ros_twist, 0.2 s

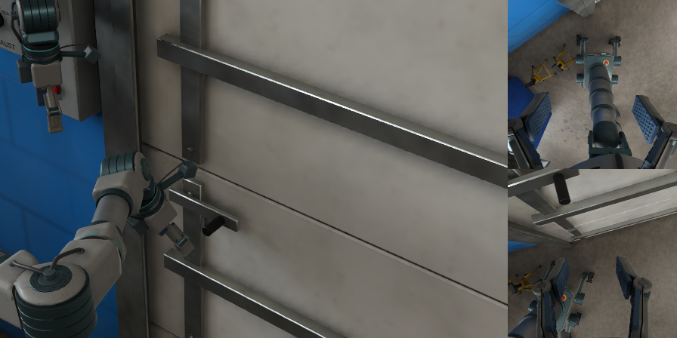R 465 -214 1072, 43 20 -88, 33 -94 -5, 59. L 308 63 1202, 0 0 -100, 0 -100 0, 96. Camera 105 -1369 2052, 34 76 -56, 92 -38 4

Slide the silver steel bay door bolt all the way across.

right_twist: {linear: {x: 0.060, y: 0.094, z: -0.081}, angular: {x: 0.16, y: -0.58, z: 0.37}}
right_gripper: {position: 0.058}
left_twist: {linear: {x: 0.000, y: 0.000, z: 0.000}, angular: {x: 0.00, y: 0.00, z: 0.00}}
left_gripper: {position: 0.096}
